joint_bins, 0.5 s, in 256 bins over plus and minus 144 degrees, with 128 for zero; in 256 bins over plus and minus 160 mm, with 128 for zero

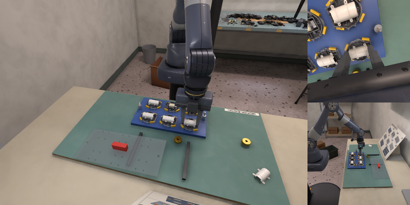R joints -14 42 89 0 48 14, 503 110 48, 0 0 -100, 0 100 0, 42. Torso joints 473. Base. Camera 938 105 476, -74 -22 -63, -27 96 -3

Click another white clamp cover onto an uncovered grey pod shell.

128 128 128 128 128 128 124 128 128 128 128
